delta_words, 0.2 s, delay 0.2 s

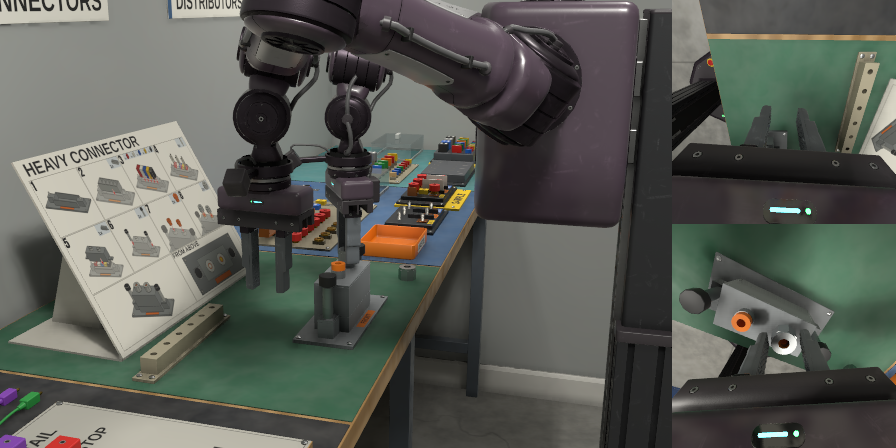R 18 362 1175, 0 100 1, -24 -1 97, 37. L -87 332 957, 0 100 0, -93 0 37, 31. Base. Camera 464, 0 26 97, 100 0 0

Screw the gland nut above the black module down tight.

R up 2 ccw 35 L right 0 tipaway 0
